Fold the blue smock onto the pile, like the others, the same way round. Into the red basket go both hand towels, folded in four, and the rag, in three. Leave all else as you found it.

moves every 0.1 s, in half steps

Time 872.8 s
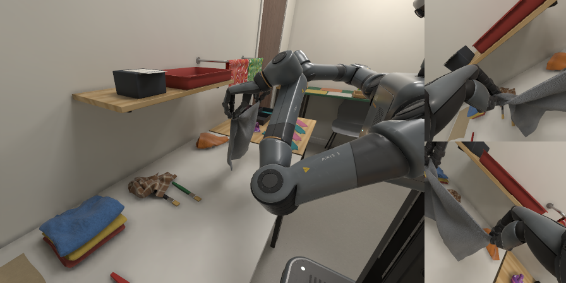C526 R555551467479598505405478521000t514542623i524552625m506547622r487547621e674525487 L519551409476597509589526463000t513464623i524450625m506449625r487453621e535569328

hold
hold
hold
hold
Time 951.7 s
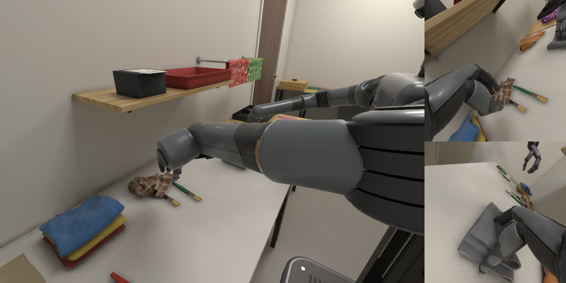C526 R546628473493599491441489420096t517487622i529603624m506607625r482607621e644554485 L470590374490596524538526411024t517474624i525433624m506433625r486433621e540521279

hold
Ri501506498
Rt500503501i500500499m500497500r500497500
R502502501t500508502i499493501m500491500r501491500
R503502504t500512502m500488500r501488500
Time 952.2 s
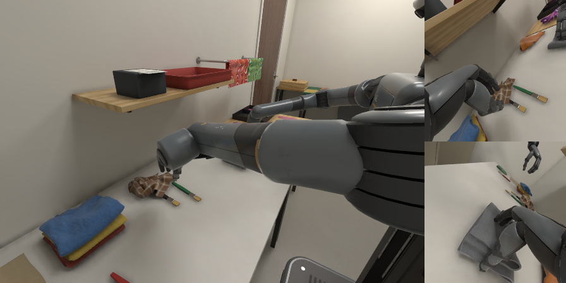C526 R546628473493599491441489420094t517491623i529601624m506602625r483601621e644554485 L470590374490596524538526411024t517474624i525433624m506433625r486433621e540521279

R504502506t500508501i499492501m500490500
R505502507t500505500m500495500
R505502507497500501500t500506501i500496501r500496500
R505502507t501524501i499487501m500493500r500495500
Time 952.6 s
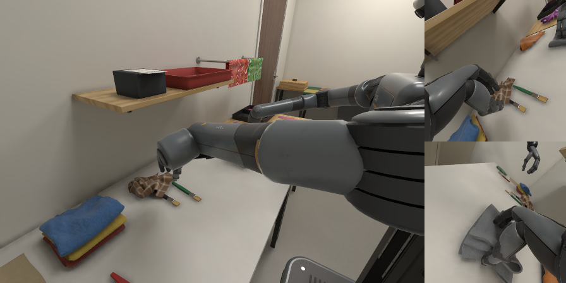C526 R547628474493599490441488420079t517500624i528596625m506596624r483594621e644554485 L470590374490596524538526411024t517474624i525433624m506433625r486433621e540521279

R504502504t502538498i498479501m500488500
R504502504500500500500t502530497i499482500m500490500
R503502504t501517495i499485498m500488499r501494500
R503502504500500500500t500506497i499487497m500485499r501489500
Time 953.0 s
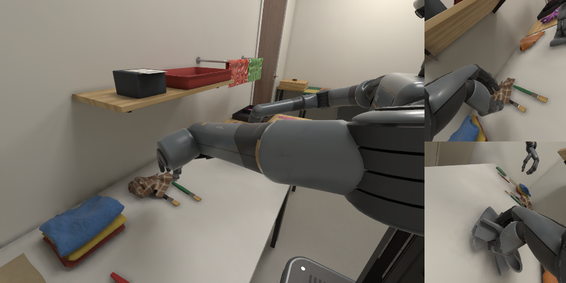C526 R548628475492599489441487420031t518532622i526577625m506583624r484588621e645554485 L470590373490596524538526411024t517474624i525433624m506433625r486433621e540521279

Rt499500499m500486499r501484500
R501504503t499496501i500494499m500491500r501484500
Rt499495501i500497500m500495500r501487500
Rt499496501
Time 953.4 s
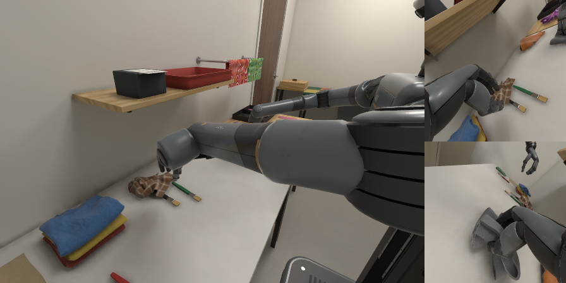C526 R548628475492599489441487420028t517527622i526571624m506573624r485570621e645554485 L470590373490596524538526411024t517474624i525433624m506433625r486433621e540521279

Rt500497501i500499500r500495500
Rt500498501
hold
Rt500499500
hold
R500500500t499495501i500505502m500503501r500504501
R498498499t499481502i502517503m500517502r498518502
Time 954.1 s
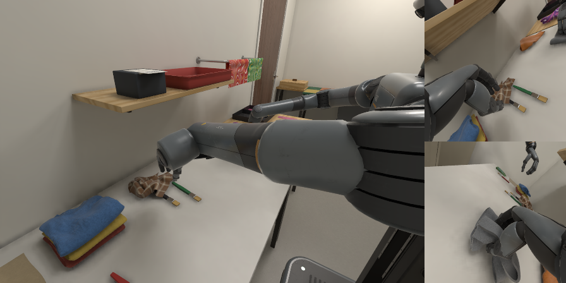C526 R548628475492599489441487420034t517522623i526572624m506573624r486568622e645554485 L470590374490596524538526411024t517474624i525433624m506433625r486433621e540521279

R496498498t500469500i503529501m500529501r497532501
Rt500471497i503529497m500529499
R497500496t500482497i502522495m500523497r498524497
R497500496t500493498i501513495m500514497
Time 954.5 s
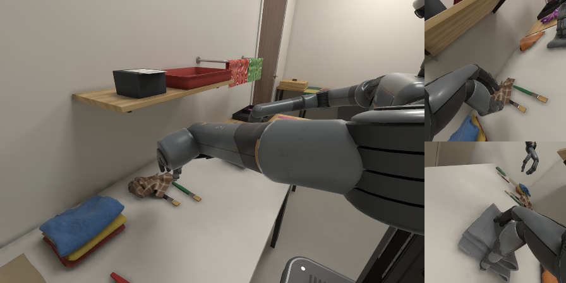C526 R548627475493599489441487420096t517490623i529603625m506605625r483601623e645554485 L470590374490596524538526411024t517474624i525433624m506433625r486433621e540521279

R497498496i501506498m500507499r499506498
R499498497501500498500i500499500m500498500
R499500497i500498501m500495501r500499500
R497500496m500495501r500499500
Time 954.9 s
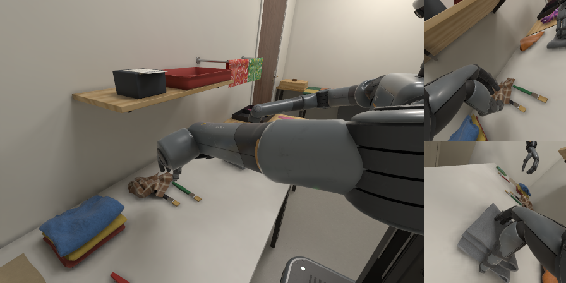C526 R547627474493599490441488420096t517488622i529606623m506609624r482607621e644554485 L470590374490596524538526411024t517474624i525433624m506433625r486433621e540521279

hold
R499500497502500501500
hold
R499500497
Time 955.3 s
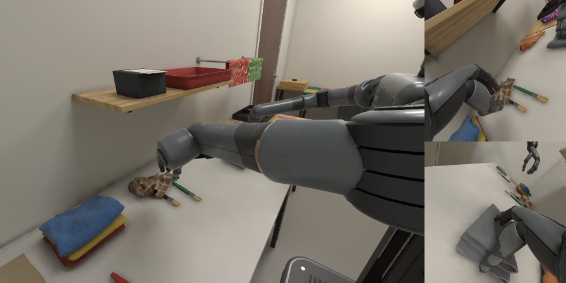C526 R547627474493599491441488420096t517488622i529605624m506607624r482606621e644554485 L470590374490596524538526411024t517474624i525433624m506433625r486433621e540521279

hold
R499500497501500498500
R499500497
hold
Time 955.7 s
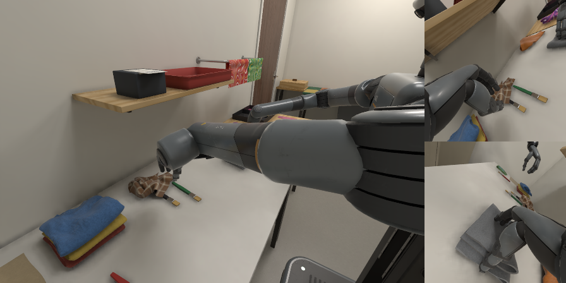C526 R547627473494599491441489420096t517488622i529605624m506606624r482606621e644554485 L470590374490596524538526411024t517474624i525433624m506433625r486433621e540521279

R498500499
R496500498
hold
R499498497
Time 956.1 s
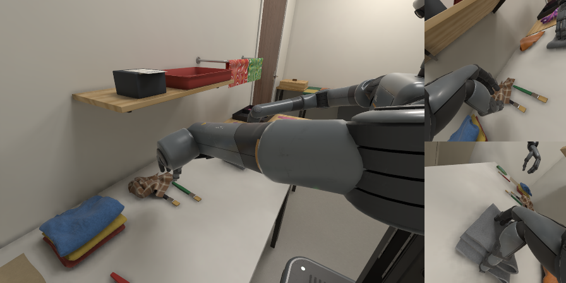C526 R546627473494599491441489420096t517488622i529605624m506606624r482606621e644554485 L470590374490596524538526411024t517474624i525433624m506433625r486433621e540521279

R499490497503500499500
R498480499504500497500
R496466498504500496500
R494454495506500496500
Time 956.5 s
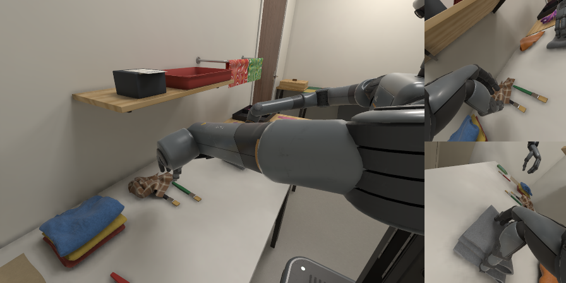C526 R546623473496600493441492420096t517488622i529605624m506606624r482606621e644552486 L470590374490596524538526411024t517474624i525433624m506433625r486433621e540521279

R496464496506500496500
R499484497
hold
hold
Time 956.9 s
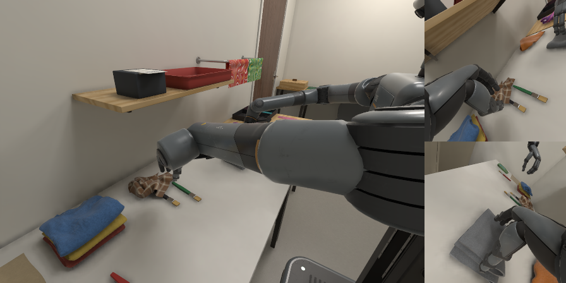C526 R545618472497600496441495420096t517488622i529605624m506606624r482606621e644549487 L470590374490596524538526411024t517474624i525433624m506433625r486433621e540521279

R506498505500504500500t500503501i500497501m500496500r500495500 L511504514500506500500t500504500i500496500m500496500r500496500
R512494508500508500500t500509501i499491501m500490500r501490500 L522510528500514500500t500510500i501490500m500491500r499490500
R520488514500514500500t500511501i499489501m500488500r501488500 L536518545500520500500t500511500i501488500m500489500r499489500
R526486520500518500500t500513500i499488500m500488500r501488500e536478509 L545522558500526500500r499492500
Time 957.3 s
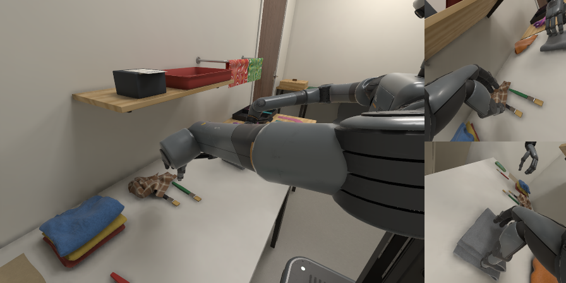C526 R548617474497600496436495423084t517496624i528596625m506598624r483597621e647548487 L474592379492596525530526408040t517481624i526425624m506425625r485425621e538523281

R530488521500520500500t500511500i499490500m500488500r501487500e540472509 L550524565500528500500
R531488520499520502500t500512500i499489500m500488500r501488500 L550524565500528500500
R530490517500518500500t500508500i499489500m500488500r501489500 L550524562500528500500
R530490515500518500500t500506500i499491500m500495500r500495500 L550524562501528498500e477526538
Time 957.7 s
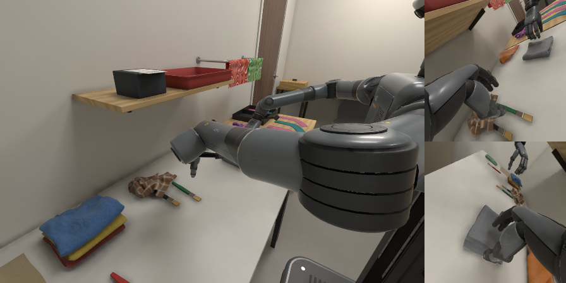C526 R554615478496600497425495434057t517510624i527583625m506583625r484582621e656542489 L485597393497597526510526404048t517485624i526421624m506421625r485421621e534530287

R530492515500520500500t500504500i500496500m500495500r500496500 L549524564501528498500
R532494516500520500500t500504500i500497500 L548522566500530500500
R532498516500518500500t500504500 L549524564500530500500
R531498513500518500500i500497500 L549524564500528500500
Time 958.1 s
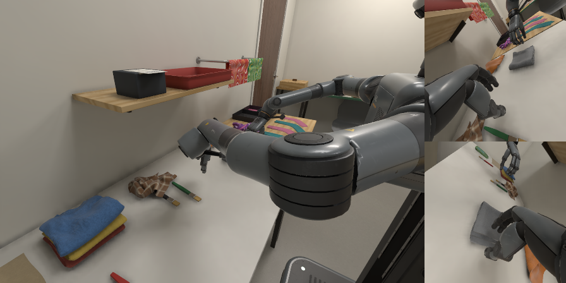C526 R561613482496600497417495445047t517514624i526578625m506578625r485578621e665537489 L496602407503597526488526404048t517485624i526421624m506421625r485421621e529537297

R532500511499520497500t500510499i500494499m500497499 L549524564500524500500e484524555
R532500511501520498500t500501500i500501500m500499500 L549522564502524501500
R534500512501520498500i500502500 L548522566502522501500
R535500511502518496500 L549524564501522498500
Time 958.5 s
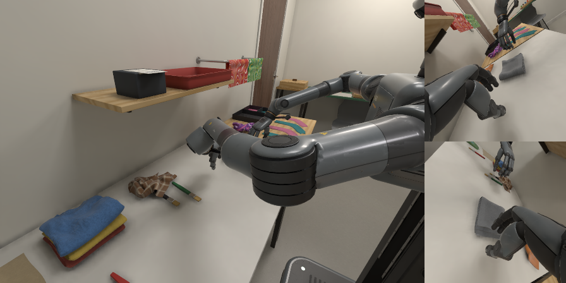C526 R568613484497600498409496458042t517518623i526576625m506577624r485578621e672532488 L506607421508596525471526408048t517485624i526421624m506421625r485421621e527543309

R533500510502518496500m500501500 L549524564501522498500
R534502508501520498500t500499500 L549524564502522501500e499526569
R537502507501520498500 L548522566502522501500e503520571
R539502508501518498500 L548522566500522500500e508522575
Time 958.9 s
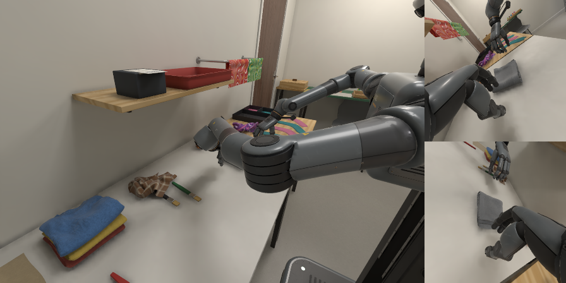C526 R575614486498600499404498472044t517516624i526577625m506578624r485578621e678526486 L517613435512596524456527414048t517485624i526421624m506421625r485421621e527549324

R539504508499518497500 L548524566500520500500e513524573
R535502506501518498500 L545522562502520501500e517524575
R530502503501516498500 L538518550502518501500e518518563
R522502500501512498500 L527512536502512501500
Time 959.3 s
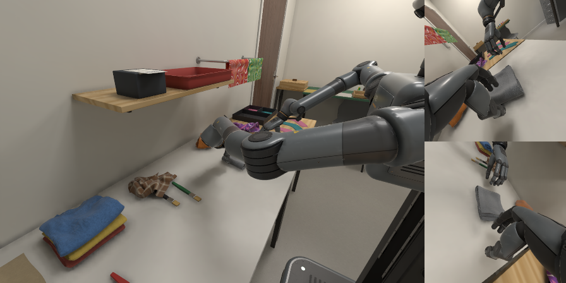C526 R583614488500600500401499484045t517516624i526577625m506578624r485578621e683521483 L526617448516596522444527422048t517485624i526421624m506421625r485421621e530554340

L513506520500506500500
L504502506
hold
hold
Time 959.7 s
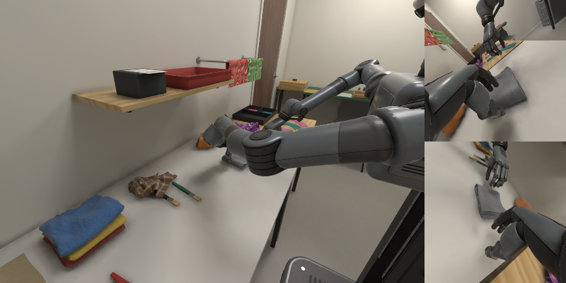C526 R584615488500600500401500487045t517516624i526577625m506578624r485578621e684521483 L528618451517596522442527423048t517485624i526421624m506421625r485421621e531555343

hold
hold
L501504503
R500500500 L502508505500502500500
L505514509
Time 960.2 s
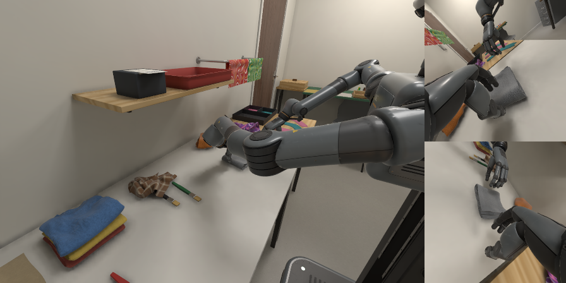C526 R584615488500600500401500487045t517516624i526577625m506578624r485578621e684521483 L528619451517596522441527424048t517485624i526421624m506421625r485421621e532555344

L508518511499504502500
L509522509
L507522508499504502500
L505524507
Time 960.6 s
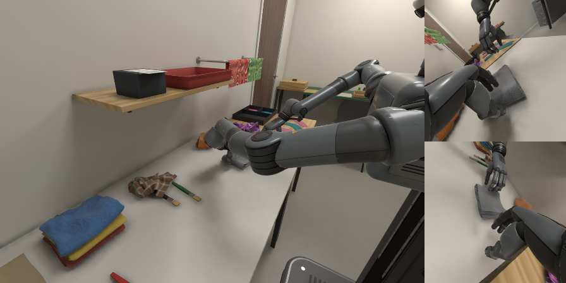C526 R584615488500600500401500487045t517516624i526577625m506578624r485578621e684521483 L530624453516596520439526425048t517485624i526421624m506421625r485421621e534557348

L502524505
L501520503
L502514501
hold
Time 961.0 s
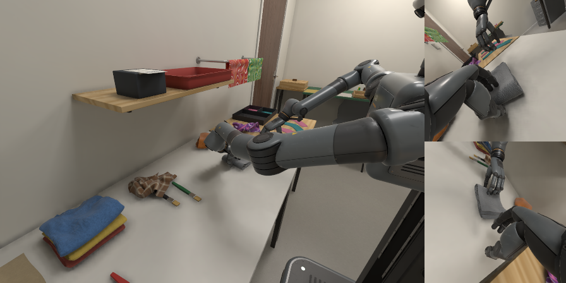C526 R584615488500600500401500487045t517516624i526577625m506578624r485578621e684521483 L530628454516597520439526425048t517485624i526421624m506421625r485421621e536559351

L500502500
hold
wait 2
L500502500
L500504500
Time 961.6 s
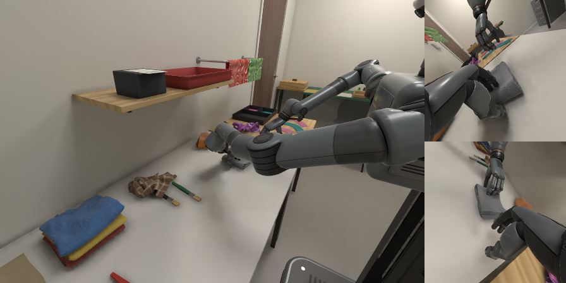C526 R584615488500600500401500487045t517516624i526577625m506578624r485578621e684521483 L530628454516597520439526425048t517485624i526421624m506421625r485421621e536560351

L502504501
L502506501
hold
hold
Lt500501500
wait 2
Lt500495500i500505500m500505500r500505500
hold
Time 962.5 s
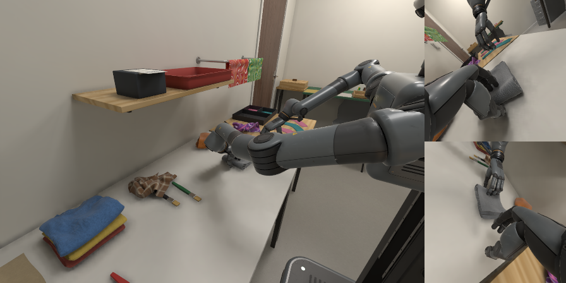C526 R584615488500600500401500487045t517516624i526577625m506578624r485578621e684521483 L530629454516597520439526425047t517485623i526422624m506422625r485422621e536560351

Lm500505500r500505500
Lt500496500i500504500m500505500r500505500
Lt500496500i500504500m500505500r500505500
Li500504500m500506500r500505500
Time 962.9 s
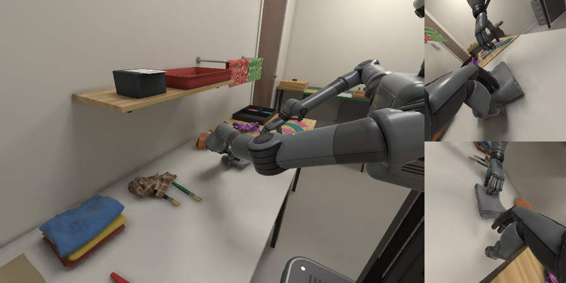C526 R584615488500600500401500487045t517516624i526577625m506578624r485578621e684521483 L530629454516597520439526425036t517479623i526427624m506428625r485429621e536560351

Lt500496500i500504500m500506500r500505500
L500504500t500496500i500504500m500506499r500505500
L500506500t500496500i500504500m500506499r500505500
Lt500496500i500505500m500506499r500505500
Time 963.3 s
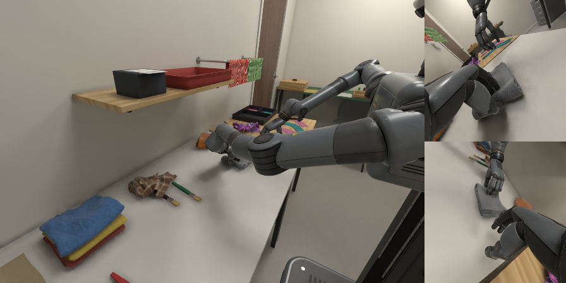C526 R584615488500600500401500487045t517516624i526577625m506578624r485578621e684521483 L531629455516596521439526425028t517476624i526430625m506433625r486434621e537560352

L501506498t500495500i500505500r500505500
Lt500495500i499505500m500506500r500505500
L499508497t500494500i499506500r500505500
Lt500493500i499507500m500506500r500505500
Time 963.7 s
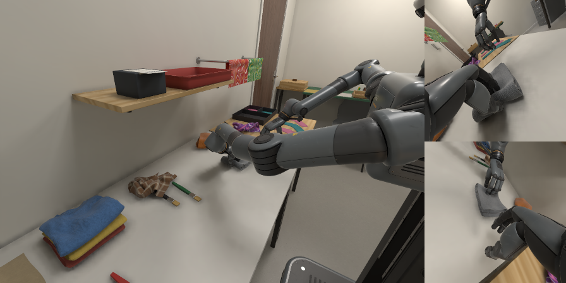C526 R584615488500600500401500487045t517516624i526577625m506578624r485578621e684521483 L531629455516596521439526425023t516474624i525434625m506435626r486439621e537560352

Lt500498499i499508499m500501499r501506500
L500508500i499509499r501506500
Li499509499r501507499
Lt502489498i499506498m500504499r500501499
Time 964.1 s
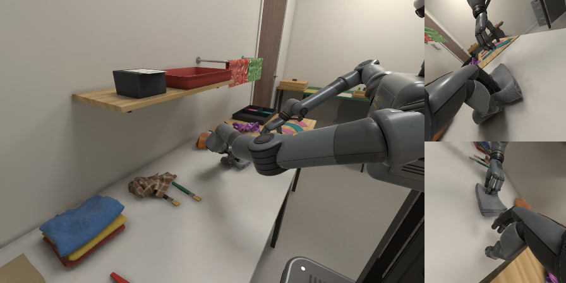C526 R584615488500600500401500487045t517516624i526577625m506578624r485578621e684521483 L531629455516596521439527425021t516475624i525439626m506436625r487444622e537560352

Lt504473492i499514494m500508497r500500499
Lt506460483i498521489m500512495
L497508496t506461481i498522489m500513495
L497508496501500498500t505464482r500501500
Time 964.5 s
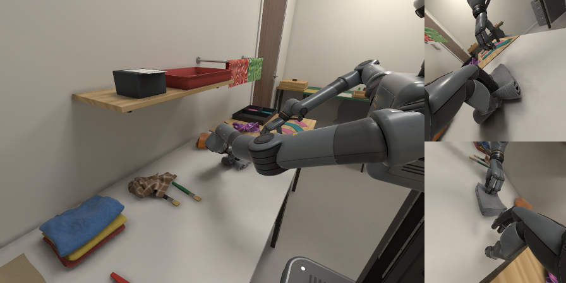C526 R584615488500600500401500487045t517516624i526577625m506578624r485578621e684521483 L531629455516596521439527425008t517465622i524442624m506439624r487444621e537560352

L497508496502500496500i498522490r500502500
L497508496504500496500t505465481i498523490m500513495r500503500
L499508497505500494500i498524489r500504499
L499508497507498495500t505464481m500514495
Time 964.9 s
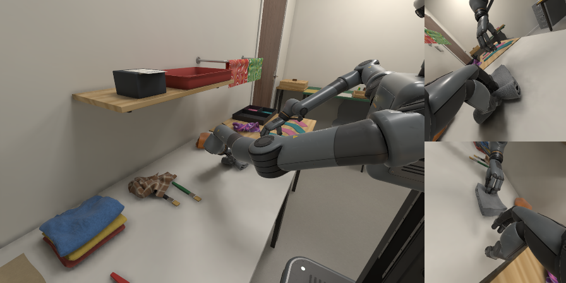C526 R584615488500600500401500487045t517516624i526577625m506578624r485578621e684521483 L531629455520595524440531427007t517464622i524442624m506439624r487444622e537562351

L499510497507498495500i498524489
L499508497507500495500
L498508499505500494500t505463480i498525488m500514494r500504499
L498508499505500494500
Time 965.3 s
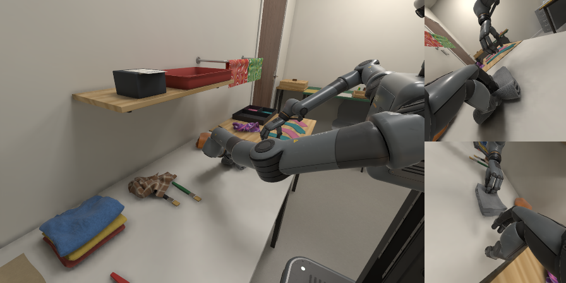C526 R584614488500600500401500487045t517516624i526577625m506578624r485578621e684521483 L531629454523593530441538428006t517464622i524442625m506440625r487445622e538564351

L498508499507500495500m500514494
L499508497508500493500
L500508500505500494500i498525488r501508496
L500508500504500496500
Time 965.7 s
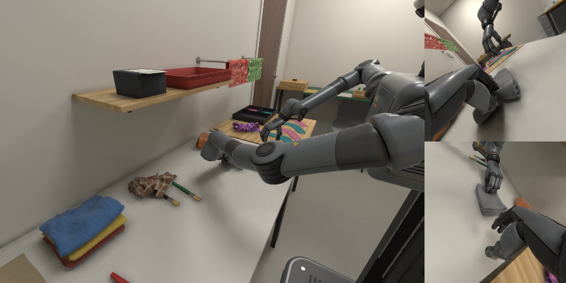C526 R584615488500600500401500487045t517516624i526577625m506578624r485578621e684521483 L531629454528590534443544431005t517463622i524442625m506441625r487446622e540566351

L500508500504500497500
L501508498504500497500
Lt505463480i498526488r500505498
L500508500
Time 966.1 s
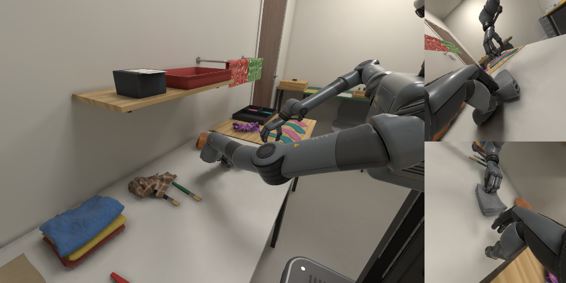C526 R584615488500600500401500487045t517516624i526577625m506578624r485578621e684521483 L531629454529588537444547432005t517463622i524442625m506441624r487447621e540567351

Lm500514494
Lt505462480
hold
Lm500514494
Li498526487
hold
Lt505462479
L500500500
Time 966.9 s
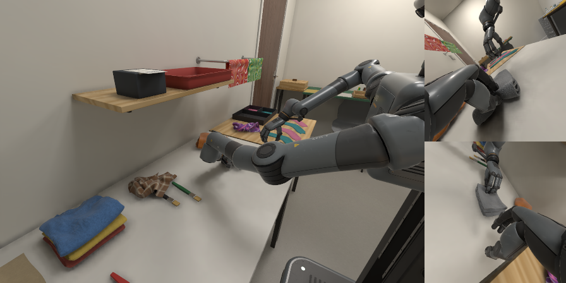C526 R584615488500600500401500487045t517516624i526577625m506578624r485578621e684521483 L531629454529588537444547432005t517463623i524443625m506441625r487447621e540567351

L501490503
L503476504498498499500
L504458506497498501500i498527487m500514494r500505498
L505448507496498503500
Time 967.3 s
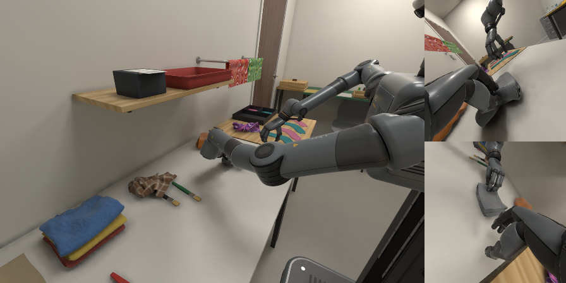C526 R584615488500600500401500487045t517516624i526577625m506578624r485578621e684521483 L531624455529589536444546431004t517463623i524443625m506442625r487448620e538565348

L507444508493496505500
L510446507493494505500t506461479e474464476
L510446507493492505500r500504498
L509446504493492505500
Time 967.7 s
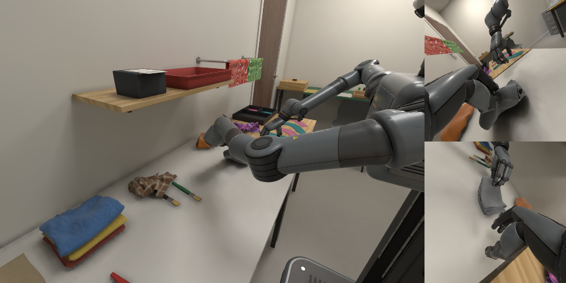C526 R584615488500600500401500487045t517516624i526577625m506578624r485578621e684521483 L533613457524592532445540426004t517464623i524444625m506443625r487449620e533558344

L509446504492492507500
L508446502490488506500m500514493
L504450497492482503500t506460478i498526487
L499452493495476502500e478444467
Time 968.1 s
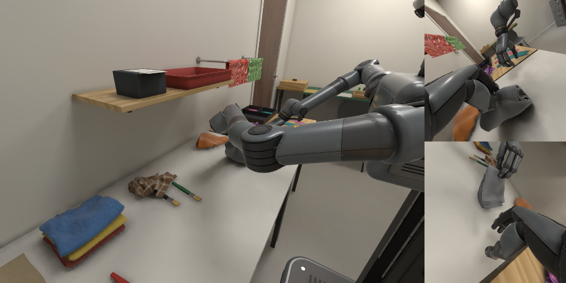C526 R584615488500600500401500487045t517516624i526577625m506578624r485578621e684521483 L534601457517594528451533419004t517464623i524444625m506443625r487449620e528549340

L495454487495474502500
L493454483495474502500
L494456481495474502500
L492458480495474502500
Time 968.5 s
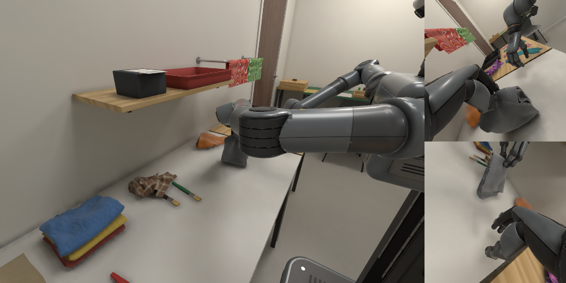C526 R584615488500600500401500487045t517516624i526577625m506578624r485578621e684521483 L532592453510596527467529410004t516464623i524445625m506443625r487449620e525536333

L490460479495476502500
L488462479495474502500
L490462479495474502500
L492464480496474500500
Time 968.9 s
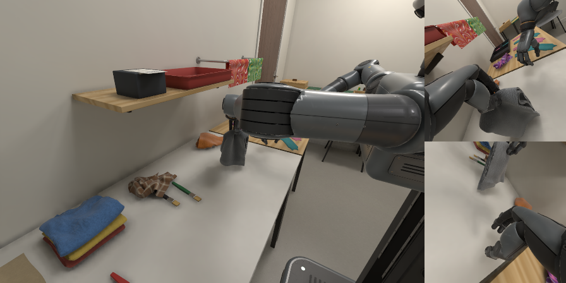C526 R584615488500600500401500487045t517516624i526577625m506578624r485578621e684521483 L530583449504597525484525404004t516464623i524445625m506443624r487449620e524524327

L492466480498474499500e502478474
L491468482500474500500
L491466482500474500500
L491468482498474499500
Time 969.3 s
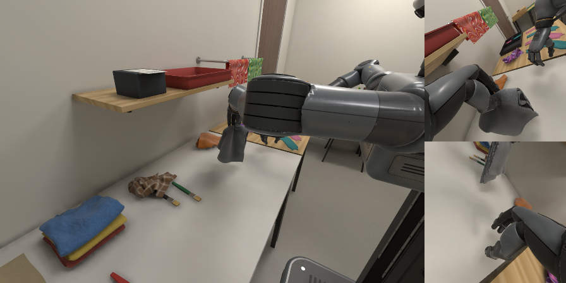C526 R584615488500600500401500487045t517516624i526577625m506578624r485578621e684521483 L528576445499597524502524403004t515464623i524445625m506443624r487448620e524521321

L491468482498472499500
L491470482498472499500
L491470482498474499500
L491470482500474500500
